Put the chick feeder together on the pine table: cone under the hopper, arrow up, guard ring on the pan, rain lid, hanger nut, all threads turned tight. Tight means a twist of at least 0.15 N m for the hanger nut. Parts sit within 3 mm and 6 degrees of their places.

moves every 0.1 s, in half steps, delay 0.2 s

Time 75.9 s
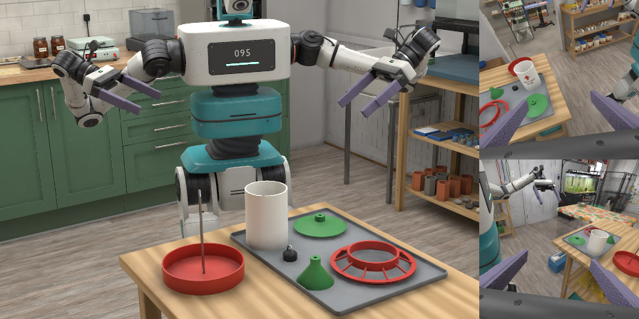C518 R434608702589539476472506404128e372631775 L568612683425560474470504595128e622608766

hold
B505500502
B516500506
B531500511
B544501516
B553501519
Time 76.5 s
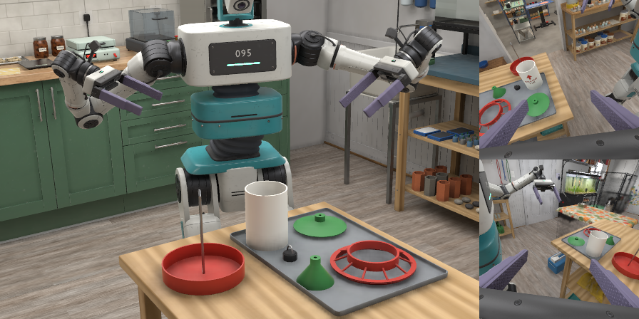C518 R436608697589539477473506404128e373631771 L571611680425560472468504595128e623608765

B557501520
B555501520
B548501518
B537500513
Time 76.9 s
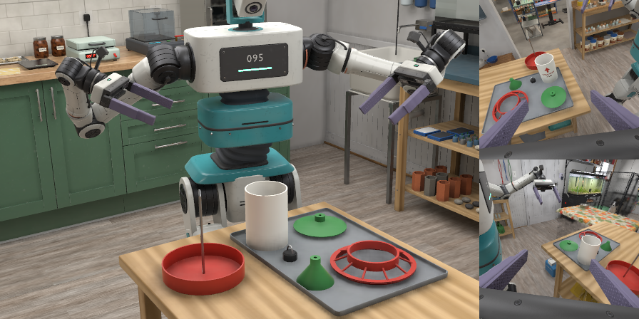C518 R449608668591539483479506402128e381631737 L585612660427560468462504593128e631608747

B522500508
hold
hold
hold
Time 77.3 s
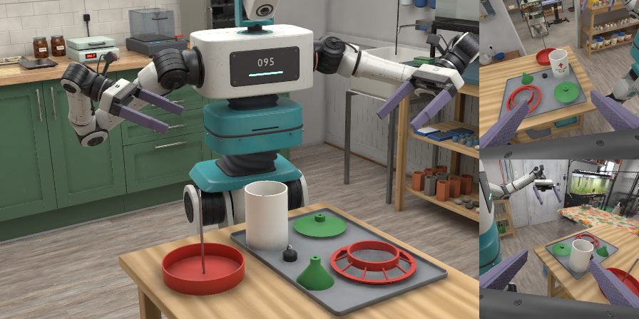C518 R455609656591539486482506402128e386631723 L591612652428560466460504592128e635608741

hold
hold
hold
hold
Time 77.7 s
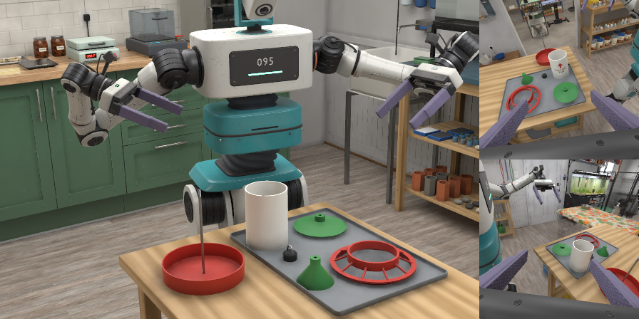C518 R455608657591539485482506402128e385631724 L590612653428560466460504592128e635608741

hold
Re512520483
Re522538465
Re526540460
Re528536461
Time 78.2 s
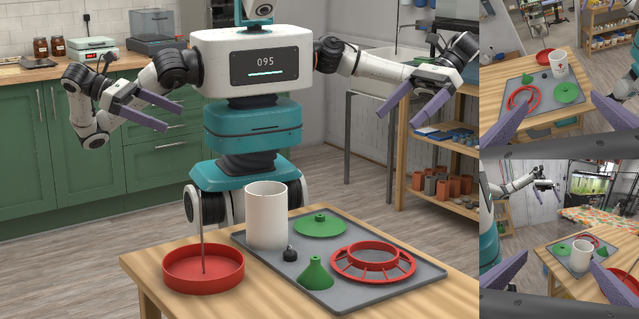C518 R455608657591539485482506402128e386633722 L591612653428560466460504592128e635608741

Re529534459
Re530532455
R503500497500500500460e529528457
R517506481501504503460e515514467
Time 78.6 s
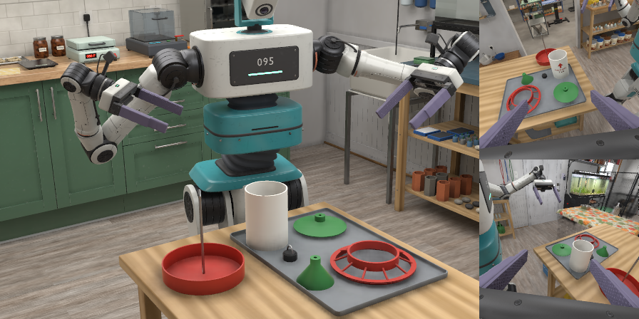C518 R455608657591539485482506402128e393641714 L591612653428560466460504592128e635608741

R534510463502506505460
R549514445504510508460
R560518430503514510460
R567522422503516510462
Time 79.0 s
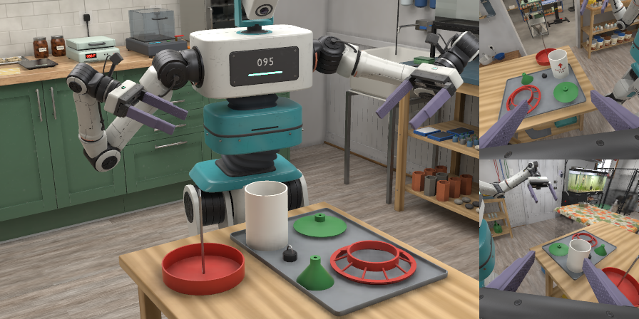C518 R461610650589542482477507403088e395644704 L591612653428560466460504592128e635608741

R570522418503516510500
R573522417503516510500
R573522415503516510500
R570520418503516510500
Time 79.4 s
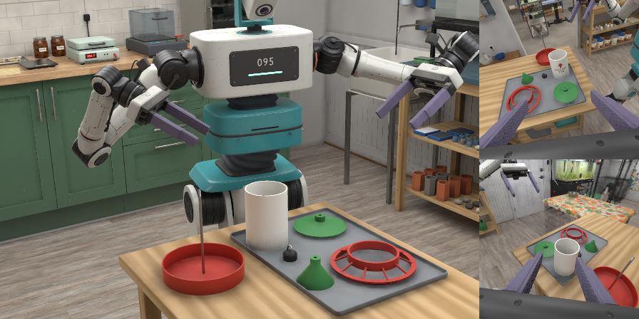C518 R477615633583550475466508406050e390635693 L590612653428560466460504592128e635608741

R565520423503516510500e493436422
R561520426502516507500e517454419
R561520426502516507500e539480418
R565520423504514508500e559496414
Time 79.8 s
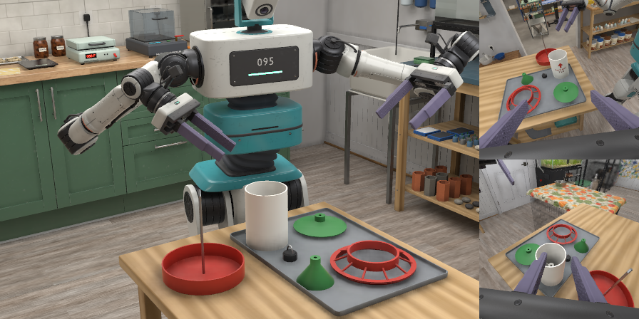C518 R492620616576557467456508411050e389621675 L591612653428560466460504592128e635608741

R568520420504514508500
R570522418503516510500
R572522419502516511500
R575522418502516511500
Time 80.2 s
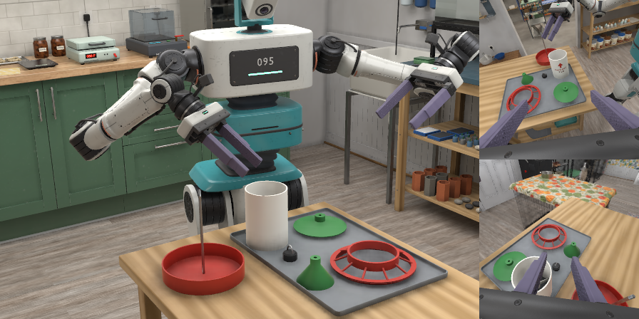C518 R504624602569562462447507415050e400622661 L590612653428560466460504592128e635608741

R573522417503516510500
R570530420505518510500
R566540423505518510500
R557558433503516510500
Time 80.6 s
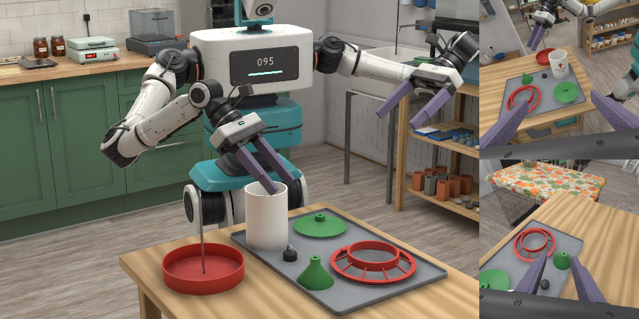C518 R522630582558569456436505423050e428621645 L591612653428560466460504592128e635608741

R543580449502516511500
R526586467503516510500
R518578479502512507500
R512562485502508505500
